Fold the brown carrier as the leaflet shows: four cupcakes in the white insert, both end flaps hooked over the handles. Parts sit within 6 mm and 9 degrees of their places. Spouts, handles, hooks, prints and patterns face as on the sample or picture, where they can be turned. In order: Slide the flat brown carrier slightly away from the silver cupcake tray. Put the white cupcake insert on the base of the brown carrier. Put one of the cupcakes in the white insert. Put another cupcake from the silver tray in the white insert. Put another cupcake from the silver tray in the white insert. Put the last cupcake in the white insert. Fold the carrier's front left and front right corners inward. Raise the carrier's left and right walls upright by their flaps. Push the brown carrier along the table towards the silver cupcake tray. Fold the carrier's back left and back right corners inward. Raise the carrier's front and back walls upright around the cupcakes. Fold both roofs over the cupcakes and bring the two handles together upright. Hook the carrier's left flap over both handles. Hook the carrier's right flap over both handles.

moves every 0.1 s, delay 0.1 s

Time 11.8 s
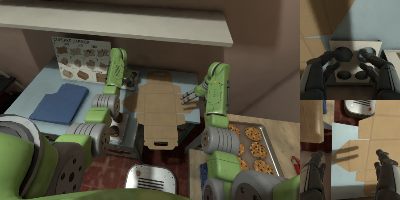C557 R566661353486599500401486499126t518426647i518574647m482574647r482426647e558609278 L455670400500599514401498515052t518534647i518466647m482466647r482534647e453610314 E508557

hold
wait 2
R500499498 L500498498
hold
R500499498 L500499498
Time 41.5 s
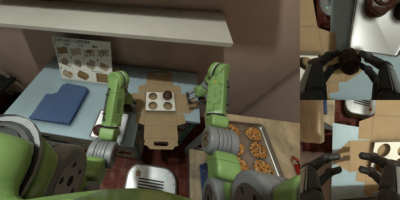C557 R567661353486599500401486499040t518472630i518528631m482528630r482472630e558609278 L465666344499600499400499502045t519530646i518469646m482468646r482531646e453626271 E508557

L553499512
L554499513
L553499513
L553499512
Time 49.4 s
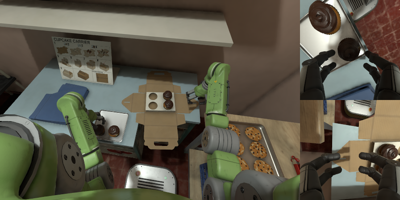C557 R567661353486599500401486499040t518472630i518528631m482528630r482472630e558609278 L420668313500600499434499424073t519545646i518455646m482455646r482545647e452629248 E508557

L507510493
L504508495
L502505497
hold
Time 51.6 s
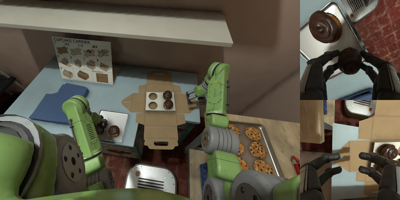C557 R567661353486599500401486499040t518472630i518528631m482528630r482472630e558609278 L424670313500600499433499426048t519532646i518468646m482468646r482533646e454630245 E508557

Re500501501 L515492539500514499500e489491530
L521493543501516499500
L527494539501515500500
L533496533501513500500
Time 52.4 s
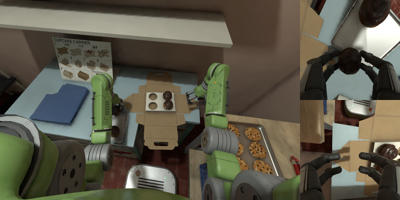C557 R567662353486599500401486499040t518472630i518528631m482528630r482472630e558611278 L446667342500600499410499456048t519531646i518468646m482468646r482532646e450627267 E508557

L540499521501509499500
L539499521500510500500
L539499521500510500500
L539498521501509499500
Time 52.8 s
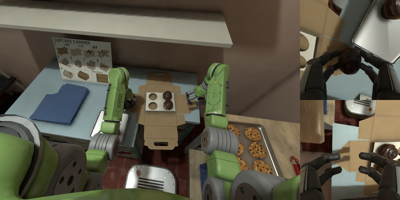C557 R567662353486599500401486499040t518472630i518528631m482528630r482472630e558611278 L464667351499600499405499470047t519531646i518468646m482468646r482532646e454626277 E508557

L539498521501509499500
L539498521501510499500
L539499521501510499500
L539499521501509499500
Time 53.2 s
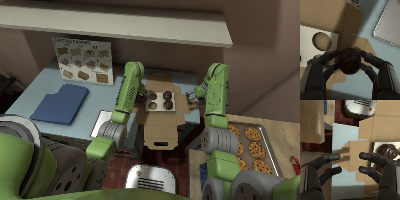C557 R567662353486599500401486499040t518472630i518528631m482528630r482472630e558611278 L481667361500600499401499484047t519531646i518468646m482468646r482532646e460623288 E508557

L539498521501509499500
L537498521501509499500
L533500519501508500500
L525503513501506500500
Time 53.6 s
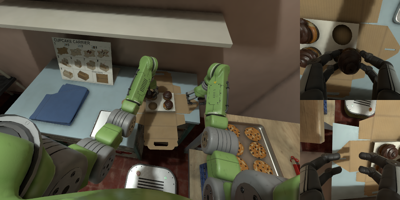C557 R566662353486599500401486499040t518472630i518528631m482528630r482472630e558611278 L497667370500600499400500497047t519531646i518468646m482468646r482532646e469618298 E508557

L513507506501503499500
L503507502
hold
L498500499
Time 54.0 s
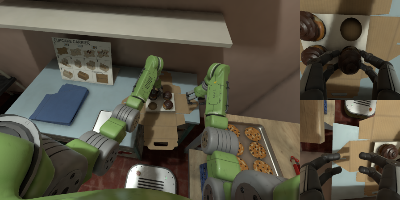C557 R566662352486599500401486499040t518472630i518528631m482528630r482472630e558611277 L503670373500600499400500501047t519531646i518468646m482468646r482532646e473615303 E508557

hold
L499499499500501500500
hold
hold
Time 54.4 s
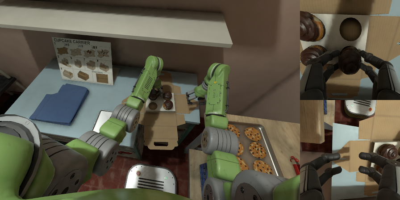C557 R566662353486599500401486499040t518472630i518528631m482528630r482472630e558611278 L503670373500600500400500502047t519531646i518468646m482468646r482532646e473616303 E508557

L499503499
L499507499
L499509498
L499509498t500498499
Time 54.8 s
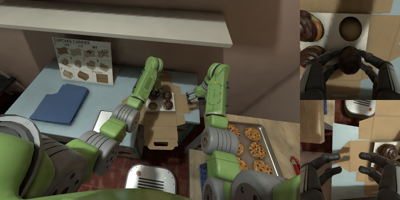C557 R566662353486599500401486499040t518472630i518528631m482528630r482472630e558611278 L503672373500600500400500502047t519531646i518468646m482468646r482532646e473616303 E508557

L499507499
L500505499
hold
L499500499
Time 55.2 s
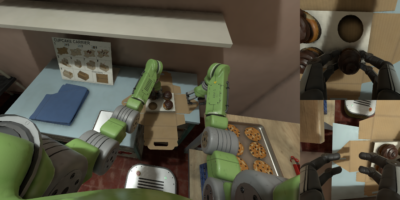C557 R566662352486599500401486499040t518472630i518528631m482528630r482472630e558611278 L503675373500600499400500502047t519531646i518468646m482468646r482532646e473617302 E508557

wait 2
Li500503500
hold
Lt500499500i500502500m500502500
Li500501500m500501500r500499500
Lt500501500i500499500m500499500r500501500
Lt500502500m500499500r500502500
Li500498500m500498500r500503500
Lt500503500i500497500m500497500r500503500
Lt500506500i500494500m500494500r500506500
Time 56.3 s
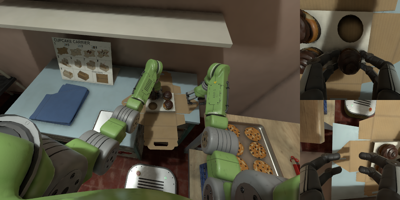C557 R566662353486599500401486499040t518472630i518528631m482528630r482472630e558611278 L503675373500600500400500502049t519532646i518467646m482467646r482533646e473617302 E508557

Lt500511500i500489500m500489500r500511500
hold
Lt500507500
Lt500503501
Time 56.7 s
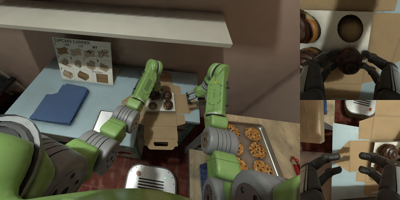C557 R566662353486599500401486499040t518472630i518528631m482528630r482472630e558611278 L502675373500600500400500502068t519542646i518458646m482458646r482542646e473617302 E508557

hold
hold
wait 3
Le501504501
hold
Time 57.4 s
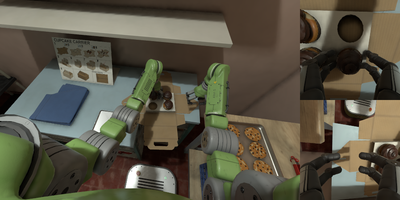C557 R566662353486599500401486499040t518472630i518528631m482528630r482472630e558611278 L503675373500600500400500502073t519545647i518455646m482455646r482545646e473617302 E508557

hold
L500492499
L500486499
L499475499
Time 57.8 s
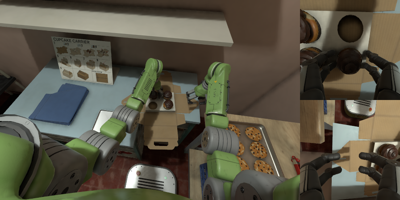C557 R567661352486599500401486499040t518472630i518528631m482528630r482472630e558610278 L503673373500600500400500502073t519545647i518455646m482455646r482545646e473617302 E508557

L497468497
L485471491
L471480483
L461491477
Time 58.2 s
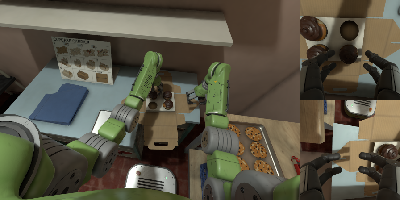C557 R566661352486599500401486499040t518472630i518528631m482528630r482472630e558610278 L500662372500600500400500502074t519545647i518455646m482455646r482545646e471614301 E508557

L456497474
L455500473
L455501471
L457501469
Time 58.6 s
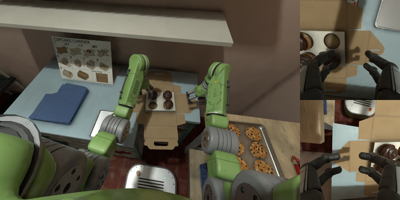C557 R567661353486599500401486499040t518472630i518528631m482528630r482472630e558610278 L483659362501600501400501502074t519545647i518455646m482455646r482545646e462619291 E508557

L459501467
L461501464
L462501462
L464502461
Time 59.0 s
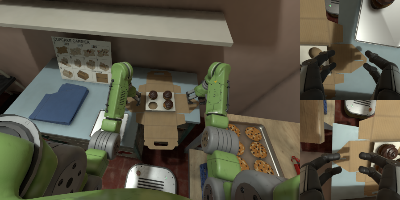C557 R567661353486599500401486499040t518472630i518528631m482528630r482472630e558610278 L466659348501600501400501502074t519545647i518455646m482455646r482545646e455622276 E508557

L466502460
L470502462
L473501467
L480501476
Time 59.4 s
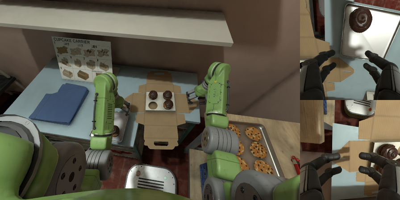C557 R567661353486599500401486499040t518472630i518528631m482528630r482472630e558610278 L452659332501600501400501502074t519545647i518455646m482455646r482545646e451622259 E508557

L488501484
L495501492
hold
hold
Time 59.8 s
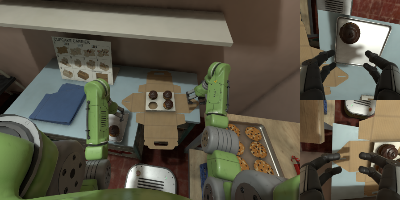C557 R567661353486599500401486499040t518472630i518528631m482528630r482472630e558610279 L446660325500600500400500502074t519545647i518455646m482455646r482545646e451622253 E508557

hold
hold
hold
L499504495
L500500499
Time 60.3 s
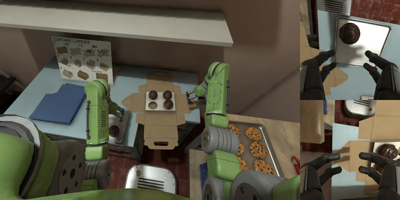C557 R567661353486599500401486499040t518472630i518528631m482528630r482472630e558610278 L446660325500600500400500502074t519545647i518455646m482455646r482545646e451622253 E508557

hold
L500497501
hold
hold
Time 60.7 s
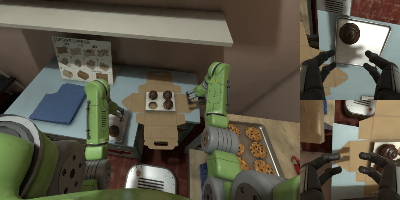C557 R567661353486599500401486499040t518472630i518528631m482528630r482472630e558610278 L446660325500600500400500502074t519545647i518455646m482455646r482545646e451622252 E508557

hold
R502499498 L502499500 B500500501
R506499496500501500500 L505499501500501500500 B500501505
R511500494500502500500 L509500502500502500500 B500502510
R515499492500503500500 L513500503500503500500 B500503514
R518499489500504500500 L515500504500504500500 B500504517
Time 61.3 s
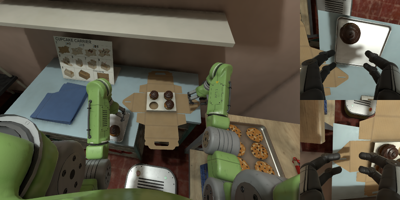C557 R569661352486599500401486501040t518472630i518528631m482528630r482472630e559610278 L448660326500600499400500503074t519545647i518455646m482455646r482545646e451622253 E508557

R520499488500504500500 L517499505500504500500 B500505519
R521500487500504499500 L518499504500504499500 B500505520
R520499488500503499500 L517499504501504499500 B500505519
R517499489500503500500 L516500503501503500500 B500504517
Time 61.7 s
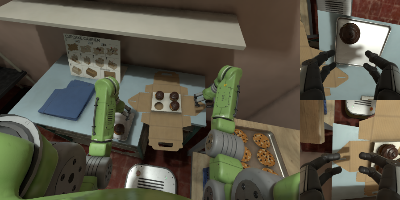C557 R578661347486599501401486507040t518472630i518528631m482528630r482472630e562611274 L455660328500600499400500509074t519545647i518455646m482455646r482545646e451622256 E508557

R515499490500503500500 L514500502500503500500 B500503514
R511499493500502500500 L510499501 B500502511
R506500495 L505499500 B500502506
hold
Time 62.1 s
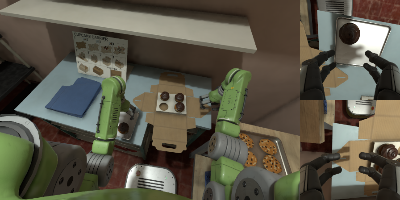C557 R584661344486599502402486510040t518472630i518528631m482528630r482472630e564611272 L461660330500600499401500513074t519545647i518455646m482455646r482545646e452622258 E508557

hold
hold
L500505495
L500511492e499504491
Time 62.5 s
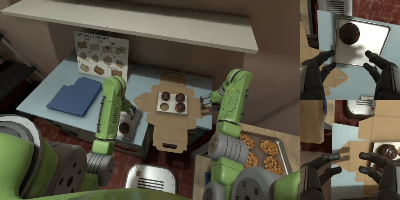C557 R585661343486599502402486511040t518472630i518528631m482528630r482472630e564611272 L461660330500600499401500513074t519545647i518455646m482455646r482545646e452622258 E508557

L500518487e498504484
L500522484e497505480
L499521482
L499516482501500500500
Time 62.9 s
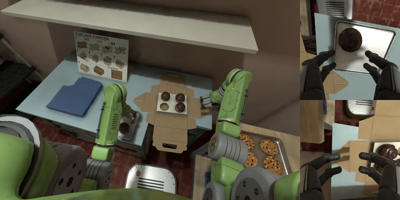C557 R585661343486599502402486511040t518472630i518528631m482528630r482472630e563611272 L462667325500600499401500513074t519545647i518455646m482455646r482545646e451624251 E508557

L498511482
L498507483
L498505485
L498503488
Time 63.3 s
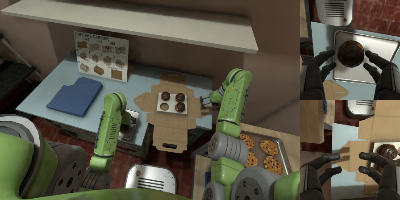C557 R585661343486599502402486511040t518472630i518528631m482528630r482472630e564611272 L461672318500600500401500513074t519545647i518455646m482455646r482545646e450627243 E508557

L499501492
hold
hold
hold
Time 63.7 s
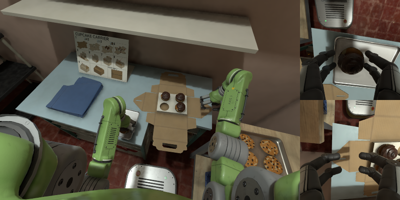C557 R585661343486599502402486511040t518472630i518528631m482528630r482472630e564611272 L461673315500600500401500513074t519545647i518455646m482455646r482545646e449627240 E508557

Lt500495500i500506501m500506501r500494501
Lt500489500i500512501m500512501r500488501
Lt500488500i500512500m500512500r500488500
Lt500488500i500512500m500512500r500488500
Lt500498499i500502499m500502499r500498499
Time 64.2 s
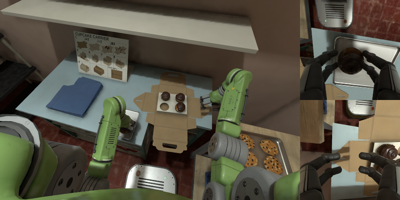C557 R585661343486599502402486511040t518472630i518528631m482528630r482472630e564611272 L461673315500600500401500513056t519536647i518464647m482464647r482536647e449627240 E508557

Lt500496499i500506499m500507499r500494499
Li500507499r500494499
Lt500495499m500508499r500493499
Lr500493499
hold
Lm500506499
L499497500
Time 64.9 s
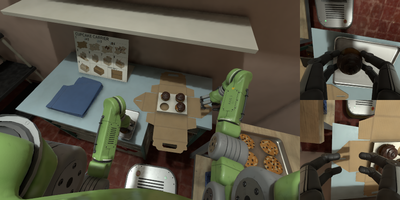C557 R585661343486599502402486511040t518472630i518528631m482528630r482472630e564611272 L461673315500600500401500513048t519533646i518468647m482468647r482532647e449627240 E508557

L500492501
L505489506
L512490514
L520491524
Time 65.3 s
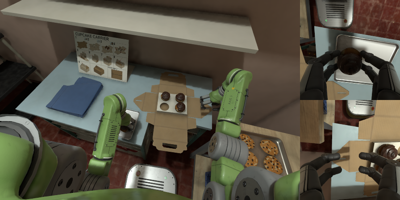C557 R585661343486599502402486511040t518472630i518528631m482528630r482472630e564611272 L462670317500600500401500513047t519532646i518469647m482469646r482531647e449626242 E508557

L528491531
L534492533
L536494530
L537495525
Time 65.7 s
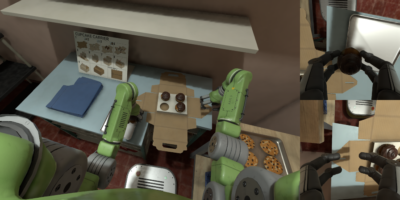C557 R585661343486599502402486511040t518472630i518528631m482528630r482472630e564611272 L475667330499600500401499513046t519532646i518469647m482469646r482531646e453625257 E508557

L538496520
L539497518
L539498517
L538499517
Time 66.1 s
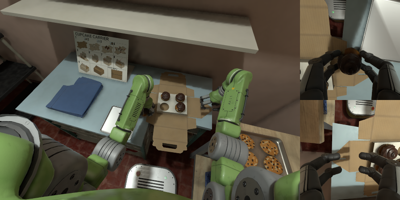C557 R585661343486599502402486511040t518472630i518528631m482528630r482472630e563611272 L492666339499600500401499513046t519531646i518470647m482469646r482531646e460624270 E508557

L538499517i500504499
L539499517
L539499517
L537499516
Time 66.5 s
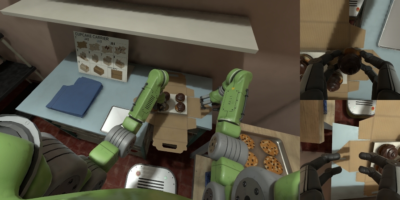C557 R585661343486599502402486511040t518472630i518528631m482528630r482472630e563611272 L508666347499600499401499513045t519531646i518470646m482469646r482531646e469622281 E508557

L533500515
L525503511
L512507505
L503507501
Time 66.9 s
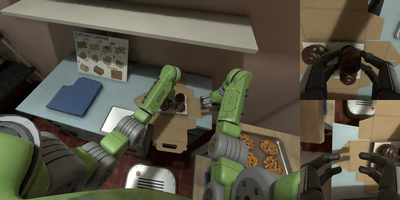C557 R585661343486599502402486511040t518472630i518528631m482528630r482472630e563611271 L521667353499600500401499513045t519531646i518470646m482470646r482530646e478618290 E508557

L499503500
L499500499
hold
L499500499500500499500
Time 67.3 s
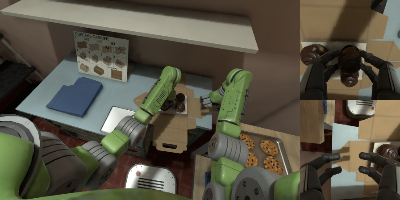C557 R585661343486599502402486511040t518472630i518528631m482528630r482472630e563611271 L522668353500600500401500513045t519531646i518470646m482470646r482530646e479619290 E508557

hold
hold
L499503499
L499506499
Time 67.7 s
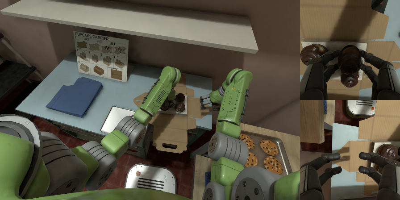C557 R585661343486599501402486511040t518472630i518528631m482528630r482472630e563611271 L522669353500600500401500513045t519531646i518470646m482470646r482530646e478619290 E508557

L499508499
L499509499
L499508499
L499505499t500498500
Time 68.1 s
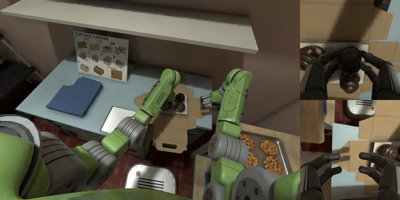C557 R585661343486599502402486511040t518472630i518528631m482528630r482472630e563611271 L522673353500600500401500513045t519531646i518470646m482470646r482530646e478621290 E508557

L499502499
hold
L499500499
hold
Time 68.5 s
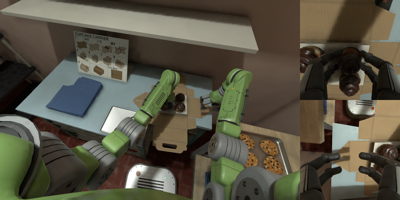C557 R585661343486599502402486511040t518472630i518528631m482528630r482472630e563611271 L522674353500600500401500513045t519531646i518470646m482470646r482530646e478621290 E508557

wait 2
Li500503499m500503499r500497499
Lt500499500i500501500m500501500r500499500
Lt500501500i500499500m500499500r500501500
Lt500502500i500498500m500499500r500501500
Lt500503500i500498500m500498500r500502500
